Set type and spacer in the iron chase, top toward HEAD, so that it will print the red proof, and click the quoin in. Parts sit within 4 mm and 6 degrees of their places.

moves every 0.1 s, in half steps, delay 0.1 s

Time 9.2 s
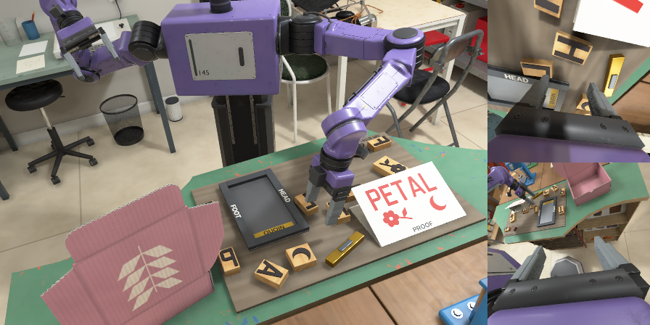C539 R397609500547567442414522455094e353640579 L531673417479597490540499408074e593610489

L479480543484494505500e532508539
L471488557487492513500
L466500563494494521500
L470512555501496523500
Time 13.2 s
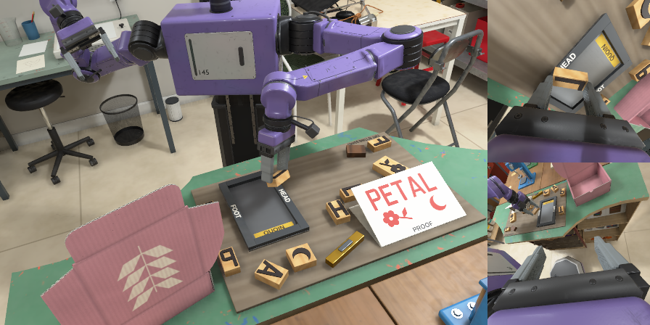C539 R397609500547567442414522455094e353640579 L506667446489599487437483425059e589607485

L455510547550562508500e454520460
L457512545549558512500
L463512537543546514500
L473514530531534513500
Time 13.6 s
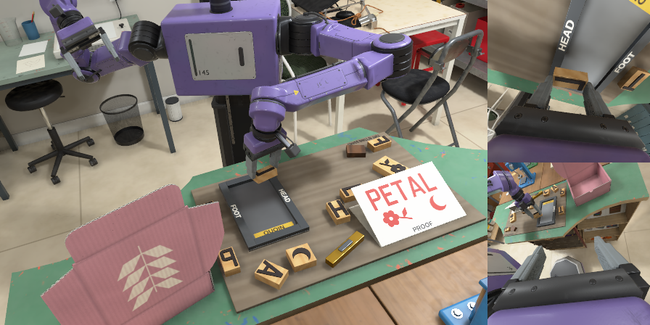C539 R397609500547567442414522455094e353640579 L498669454488597521412499452059e581609478

L484508518518520509500
L494504508
hold
hold
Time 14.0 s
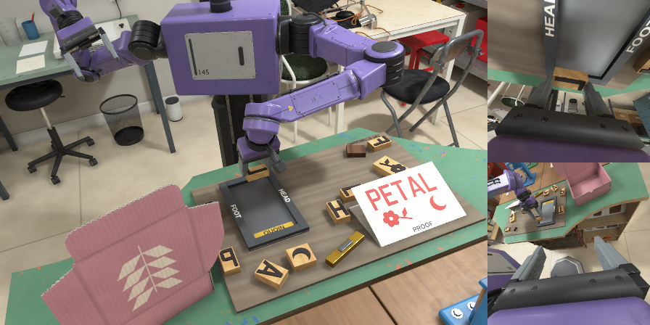C539 R397609500547567442414522455094e353640579 L495670458487592536406500467059e577612475

L501514502502498499500
L501528502
L503536503
L501534502
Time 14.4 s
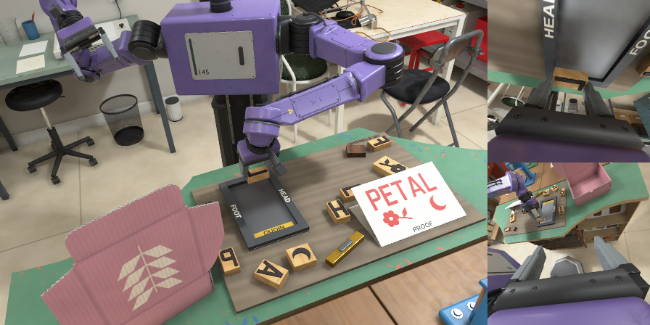C539 R397609500547567442414522455094e353640579 L495673458487592537406500467059e577613475

L501526502
L501522502
L503514503
L504508505
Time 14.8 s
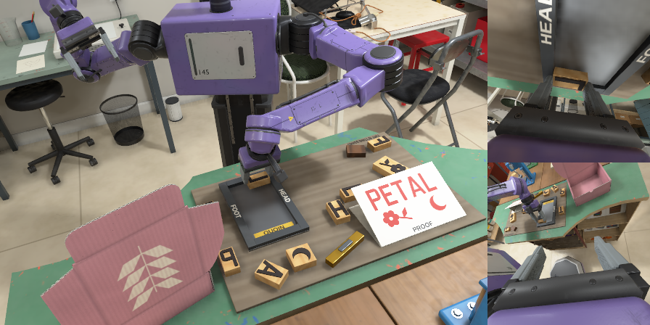C539 R397609500547567442414522455094e353640579 L495678458487592537406500466059e576615475

L504504505
hold
hold
L500502503500500500510
L500502503500500500508
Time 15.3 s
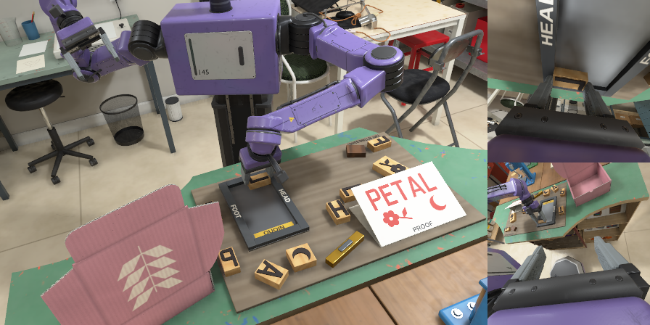C539 R397609500547567442414522455094e353640579 L495679459487592537406500466059e577615475

hold
L500500500
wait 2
L500490500
L500480500
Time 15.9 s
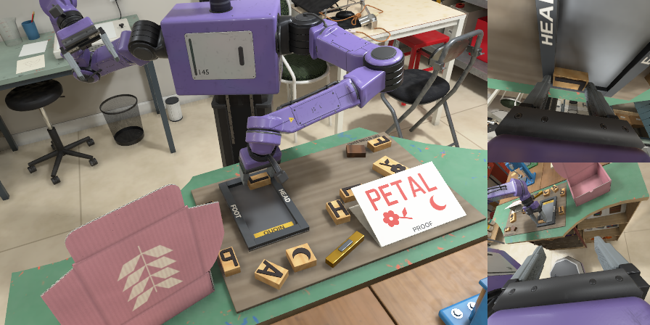C539 R397609500547567442414522455094e353640579 L495679459487592537406500466067e577615475

L500468500e504492502
L502462496497502500500
L502460477486506501500
L504460451471512503507
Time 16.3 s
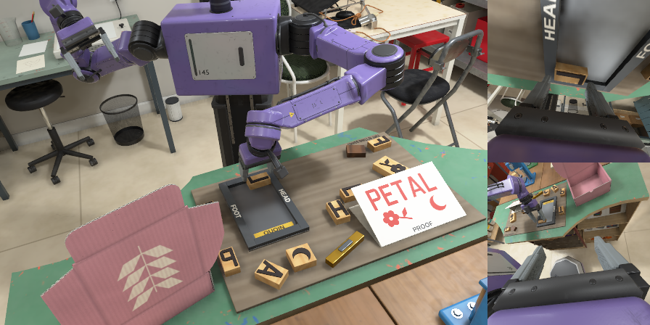C539 R397609500547567442414522455094e353640579 L495675459487592536406500467067e577614476

L504468417453520505500
L507474391437526505500e505498503
L509484374427532502500
L508488370426536501500
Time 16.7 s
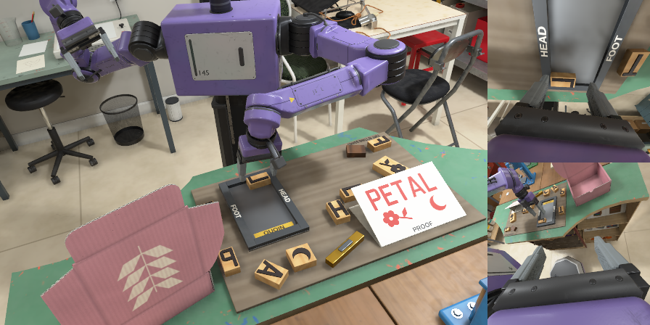C539 R397609500547567442414522455094e353640578 L496669447487598515403491478074e578611476

L508492367428538497500
Re498500501 L508494367432542496500e504526502
L507498363441544494500e496532498
L509502362451546494500e491534495
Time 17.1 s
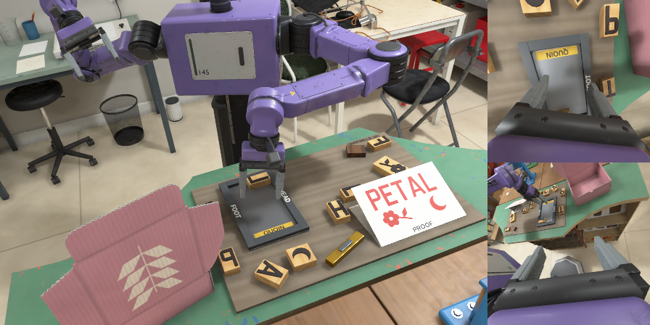C539 R397609500547567442414522455094e353640579 L497667424487596476401488505074e579613477

L509506362464548493500e480526488
L508512364475546492500e468522482
L506520371485544494500e450526474
L505524380492538496500e440526471
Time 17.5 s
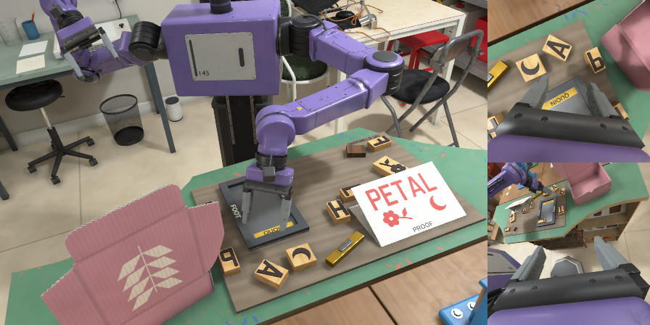C539 R397609500547567442414522455094e352640579 L499667404482590460405495531074e575618475

L506530402496530498500
L504526429499522498500
L503516459497512500500
hold
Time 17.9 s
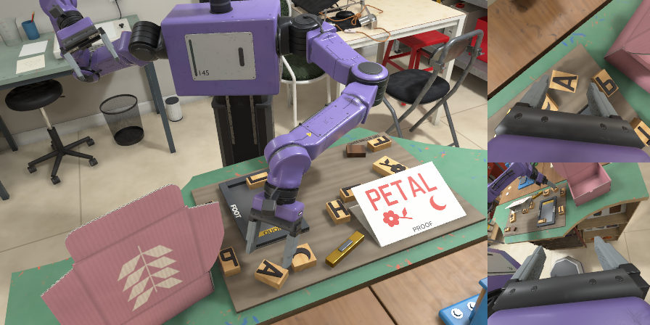C539 R397609500547567442414522455094e353640579 L500672383475589461415499552074e565622470

hold
hold
hold
L500516497
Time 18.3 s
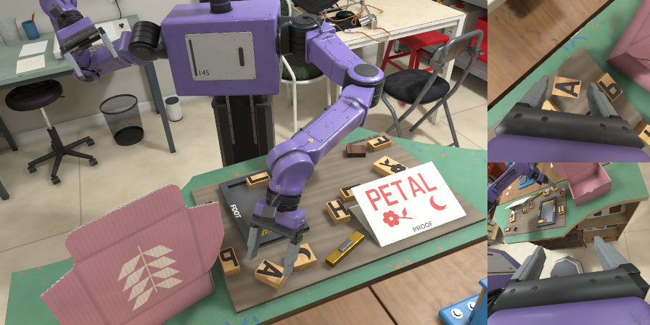C539 R397609501547567442414522455094e353640579 L500673381474588461416500554074e564623470

L500528497499502498500
L500536500
L500532500
L500524500500500500500
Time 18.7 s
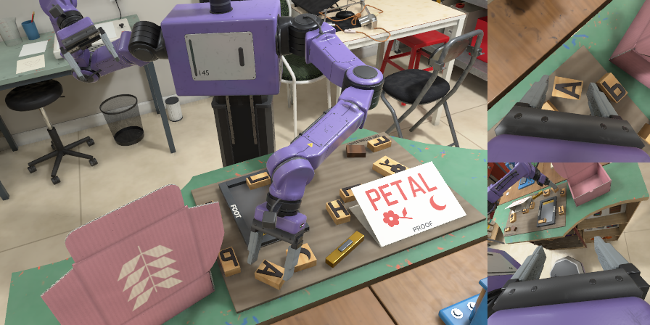C539 R397609500547567442414522455094e353640579 L500677380475588461416500555074e563624470

L500516500
L500508500
hold
hold
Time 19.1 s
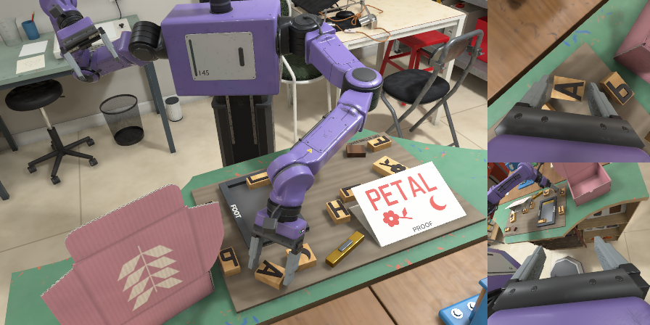C539 R397609500547567442414522455094e353640579 L500680380475588461416500555074e563625470

L500500500500500500476
hold
hold
hold
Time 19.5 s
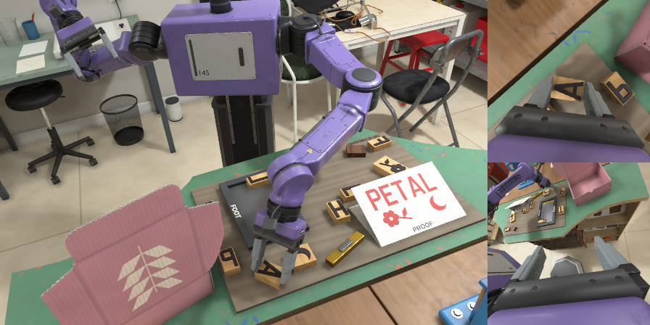C539 R397609500547567442414522455094e353640579 L500680380475588461416500555059e563625470

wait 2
L500486500
L500472503
L500452516503492500500e514486504
L501442536505484503500
L499440568508472504500
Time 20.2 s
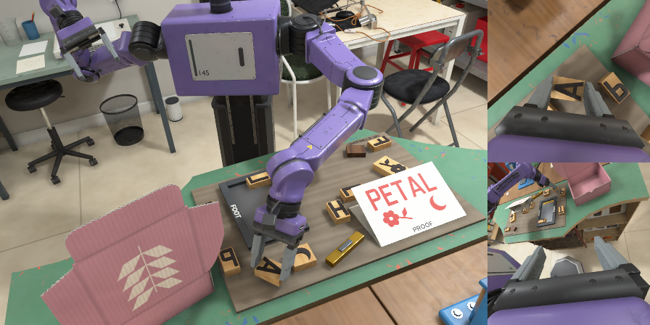C539 R397609500547567442414522455094e353640579 L500676381475588461416500554059e564623470

L498448599509462505500
L499464625511452504500e558470527
L499476635511446504500
L499488638508444501500
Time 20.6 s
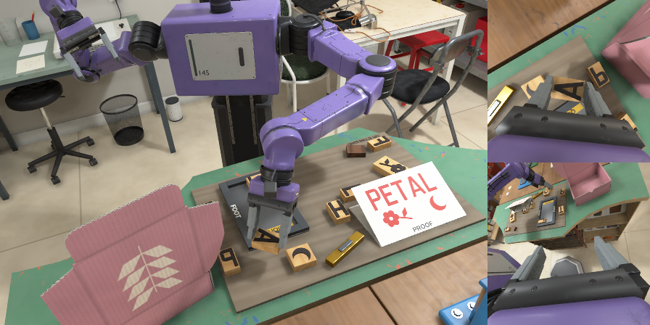C539 R397609500547567442414522455094e353640579 L499667395480589460407496535059e573618473

L499496635506442498500
L499502635503442495500e511476507
L501508634499442493500
L502516630497446490500
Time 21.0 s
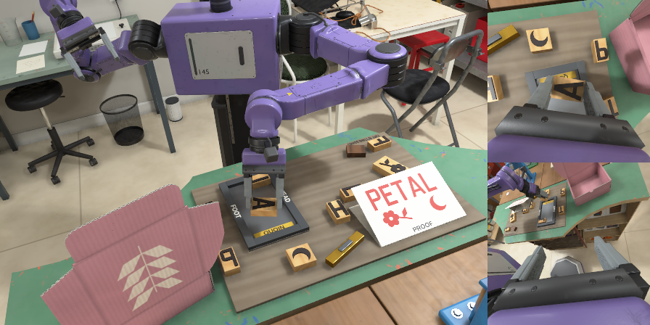C539 R397609500547567442414522455094e353640579 L499665419494591458400494502059e579613477

L503520621494452489500
L502524601495462491500e475480485
L501524577495474494500
L501518546499484496500
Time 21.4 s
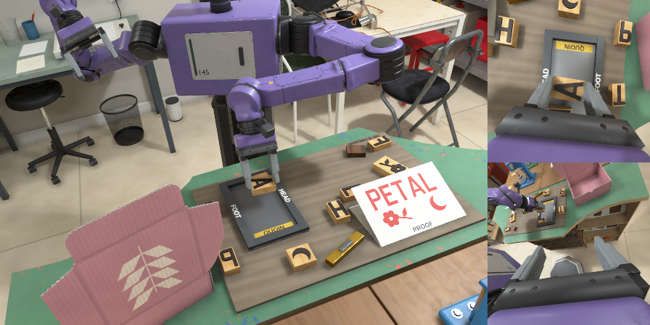C539 R397609500547567442414522455094e353640579 L499668440511589456404499473059e576609475

hold
hold
L500500500500500500500
L500500500
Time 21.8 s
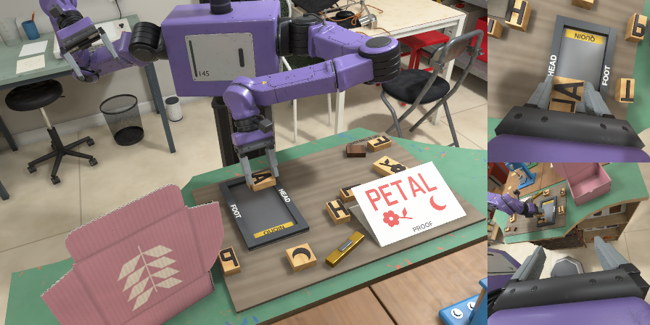C539 R397609500547567442414522455094e352640578 L499670446516588456406500467059e574608474

hold
L500502500
L498514501
L498526501
L498534501
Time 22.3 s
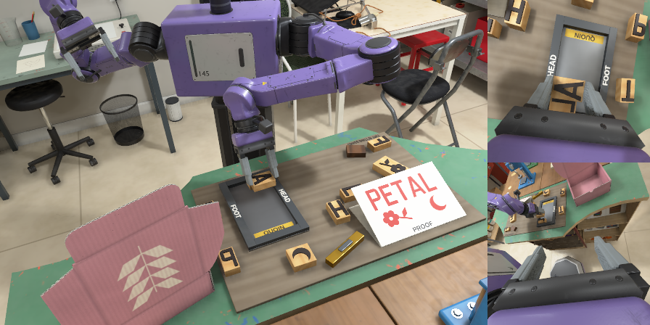C539 R397609500547567442414522455094e352640578 L499672446516588456406500467059e574608474

L500532500
L500526500
L503520503
L503514503
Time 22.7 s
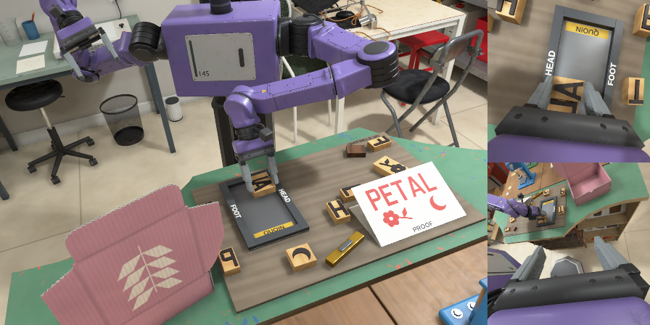C539 R397609500547567442414522455094e352640578 L499677446516588456406500467059e573611473

L504508505
L503504503
L503502503
L501502502
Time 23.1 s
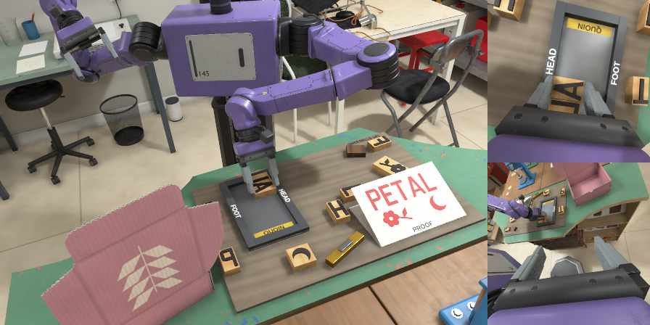C539 R397609500547567442414522455094e352640578 L500679446516588456406500467059e573612473

Le500508500
hold
hold
hold
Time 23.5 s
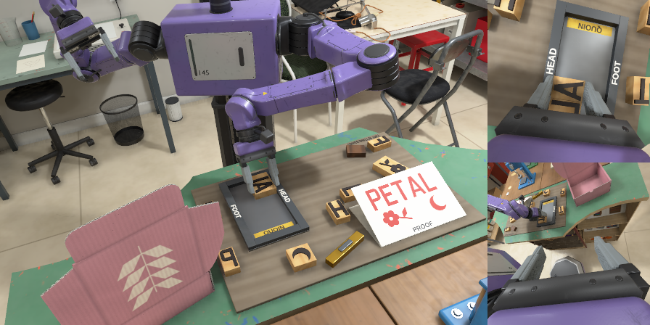C539 R397609500547567442414522455094e353640579 L500679446516588456406500467059e573613473

L500500500500500500510
L500500500500500500508
hold
hold
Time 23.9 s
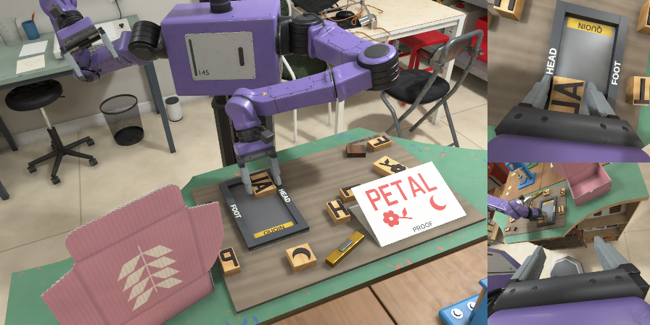C539 R397609500547567442414522455094e353640579 L500679446516588456406500467067e573613473

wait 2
L500492500
L500482500
L500470500
L497462500500498503500
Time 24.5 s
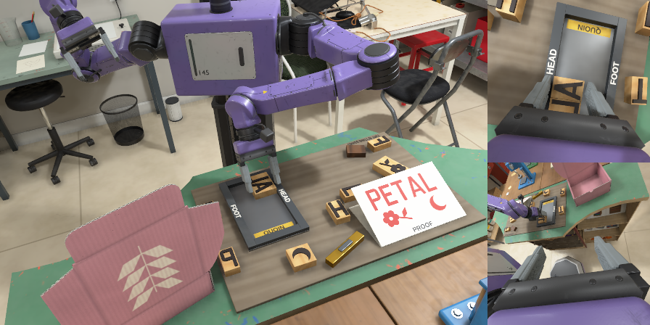C539 R397609500547567442414522455094e353640579 L500677446516588456406500467067e573612473

L488462494499488514500
L476466489498474530507e509498505
L459474482501458546500
L447482476504448559500
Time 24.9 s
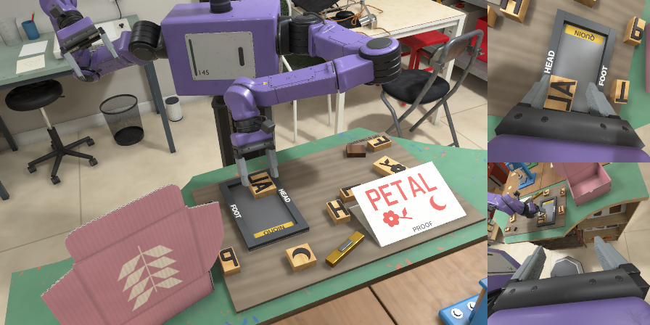C539 R397609500547566442414522455094e353640579 L497671445510589456410490459074e574609474

L442488473508440563500
L442494473511438564500
L443496474516434561500e502524499
L444500476521434560500
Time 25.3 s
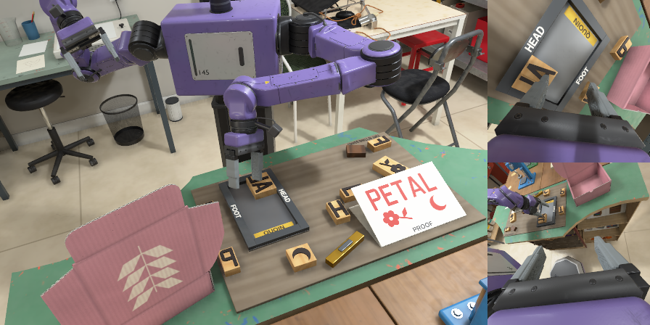C539 R397609500547567442414522455094e353640579 L487669441492592461438464430074e575611474

L444500476525432557500
L444502476529432554500
L443506477535430549500e481520490
L443508477538432547500e471524487
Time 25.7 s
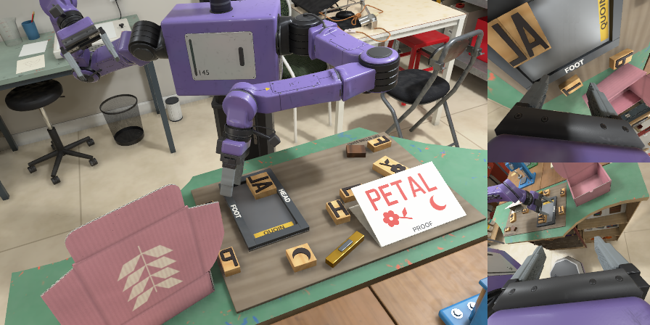C539 R397609500547567442414522455094e353640579 L478669437476592468485464408074e573614473

L441512476540432540500e470524486
L444516476539436535500
L451520478536446528500
L462520482526460520500
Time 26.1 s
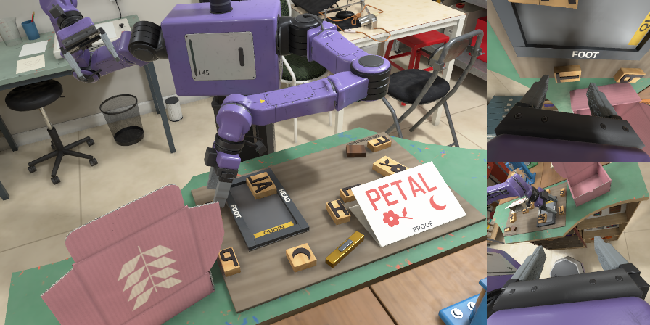C539 R397609500547567442414522455094e353640579 L468671432465591478529488405074e568618471

L477514491517478512500
L489508496507490505500
hold
L500500500
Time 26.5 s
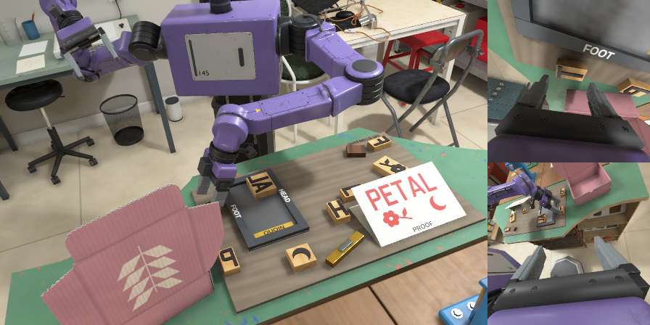C539 R397609500547567442414522455094e353640579 L464673431461590482543500410074e564619469

hold
L500502500
L500512500
L500524500
L500530500
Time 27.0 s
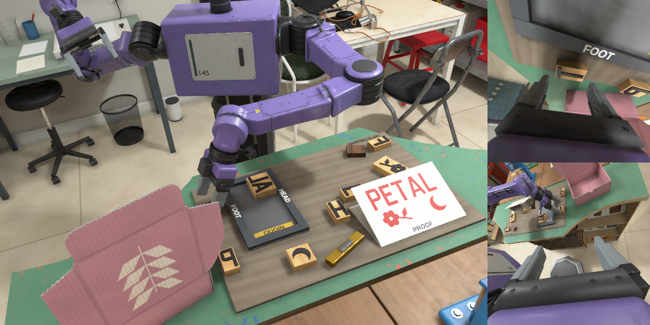C539 R397609500547567442414522455094e353640579 L464674431461590481543500410074e564620469

L500530500e503520503
L500524500
L500516500
hold
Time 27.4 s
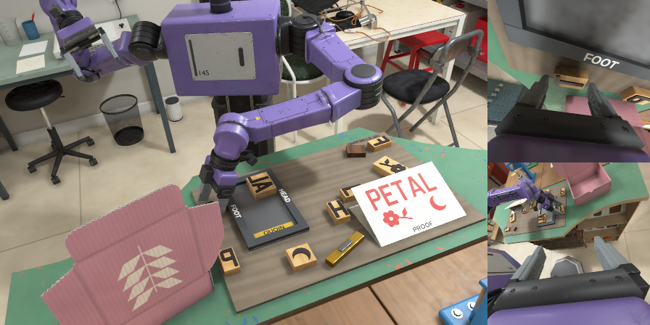C539 R397609500547567442414522455094e353640579 L464679431461590482543500410074e564622469

L500502500
hold
L500500500501500502476
hold
hold
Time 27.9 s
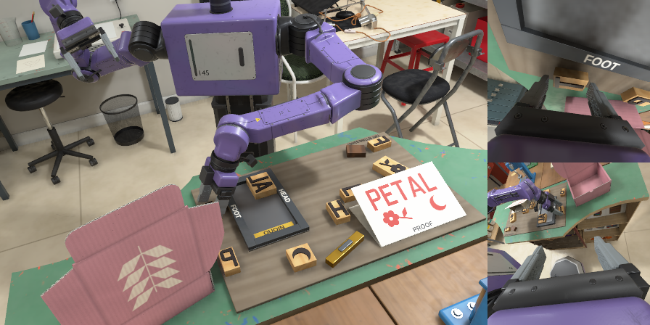C539 R397609500547567442414522455094e353640579 L464680431461590482543500410074e563623469

hold
hold
hold
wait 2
L500486500
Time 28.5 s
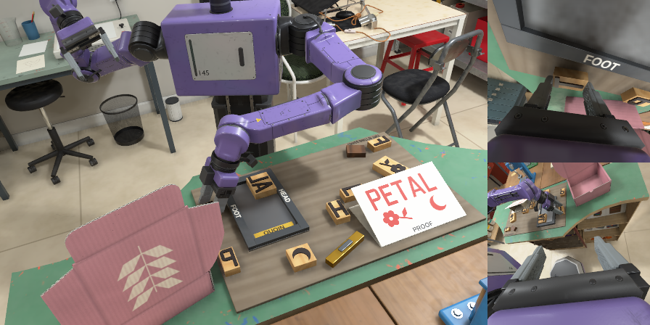C539 R397609500547567442414522455094e353640579 L464680430461590482543501410059e564623469

L503472500497502497500
L507460499488512492500
L514456499477524485500
L528458500465540477500e517476505
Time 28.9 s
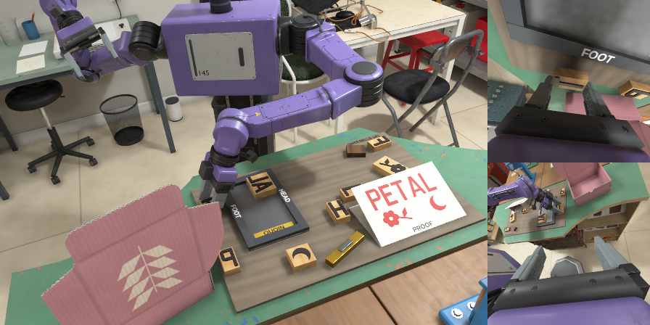C539 R397609500547567442414522455094e353640579 L464675430463591480539496408059e564621469

L543458499460550470500e522478508
L552466501461558465500
L558474502466562461500
L560486508476568461500
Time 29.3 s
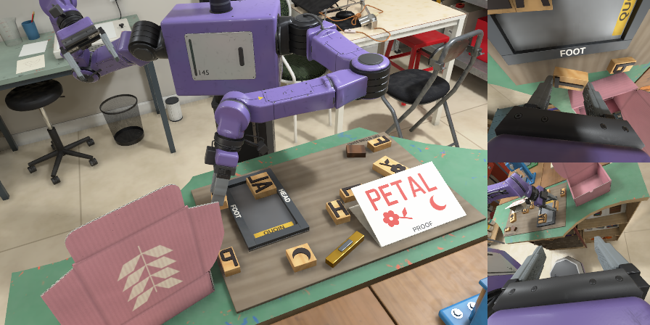C539 R397609500547566442414522455094e353640579 L471668430471591469508470405059e567616470

L562490509487570462500e529488513
L560496513502574465500e524496511
L560498513513574469500e519500508
L557502516527574476500e513502507
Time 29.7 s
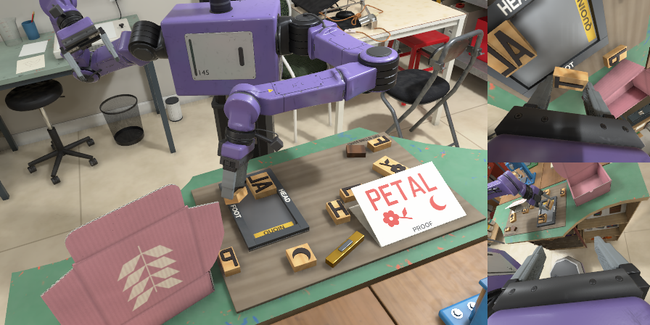C539 R397609500547566442414522455094e353640579 L482667432479594473461467414059e573614473

L554504518535572482500e507502502
L552508520544570490500e499506498
L552508520549566496500e495510497
L550508521551562502500e491514495
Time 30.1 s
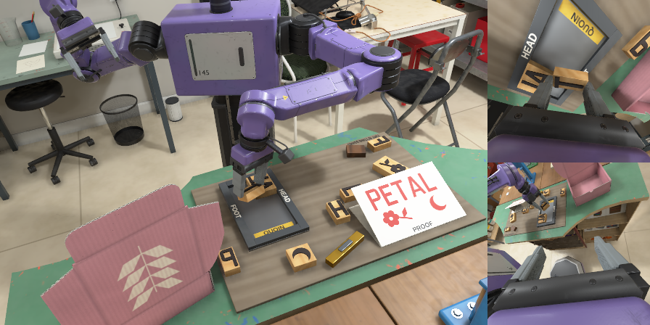C539 R397609500547567442414522455094e353640579 L491668435483599501425488435059e575614474

L549510519550558508500e487516493
L541512518544548510500e488516494
L533514515534534511500
L519510508519520505500
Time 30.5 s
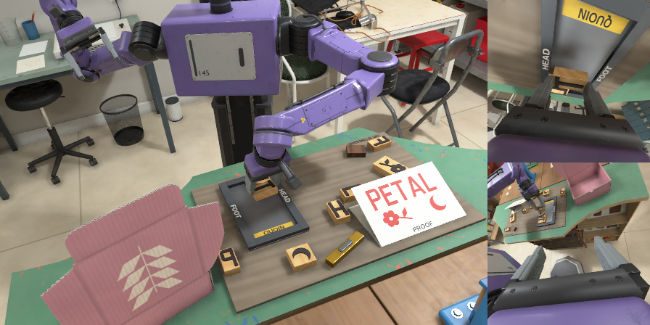C539 R397609500547567442414522455094e353640579 L500669438485593534408499462059e573617473

hold
hold
hold
L500512503500498500500
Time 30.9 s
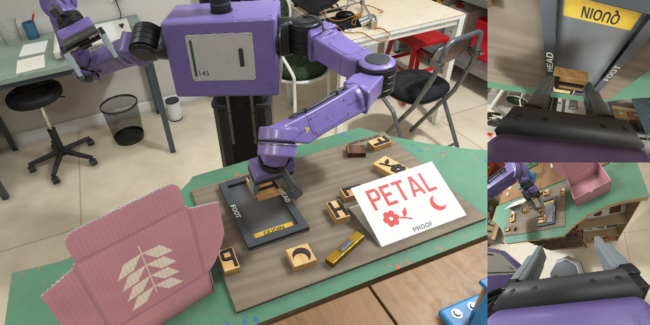C539 R397609500547567442414522455094e352640579 L501670439486590540405500468059e572618473

L499526506
L502536506
L501534504
L501526502
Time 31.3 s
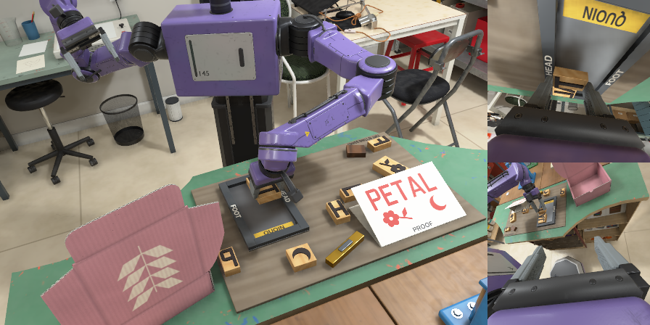C539 R397609500547567442414522455094e352640579 L501675440486590541406500467059e572619473

L501520502
L503514503
L504510505
hold
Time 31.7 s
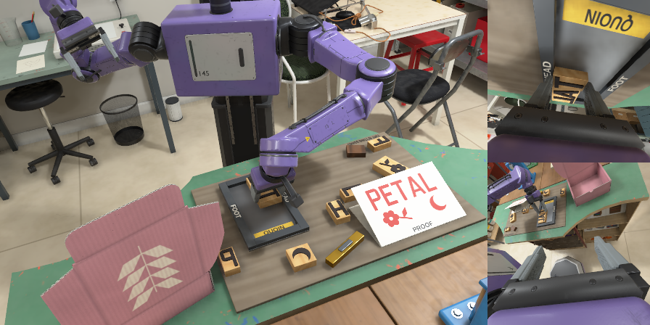C539 R397609500547567442414522455094e352640579 L502678440486590540406500467059e572621473

L503502503
hold
hold
L500502500500500500510
L500502500500500500508
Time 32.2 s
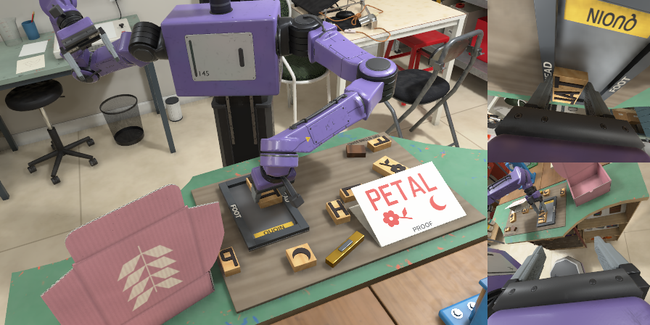C539 R397609500547567442414522455094e352640579 L502679441486590540406500467059e573621473

hold
hold
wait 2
L500490500
L500480500
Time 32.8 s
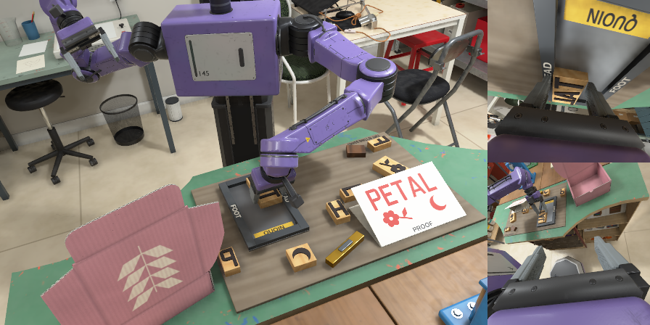C539 R397609500547567442414522455094e352640579 L502679441486590540406500467067e573621473

L500468500
L503462500497500500500e508486504
L520460499485500497500e528484516
L543462496468500495500e556484534
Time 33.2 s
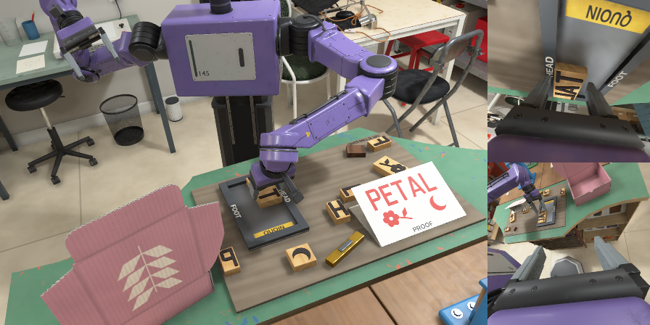C539 R397609500547567442414522455094e352640579 L502674441486591540406500467067e573619473

L575470491445500493500e584486558
L598480487428500491500e604492583
L616488488422502486500e610494604
L625494489425502484500e607498619
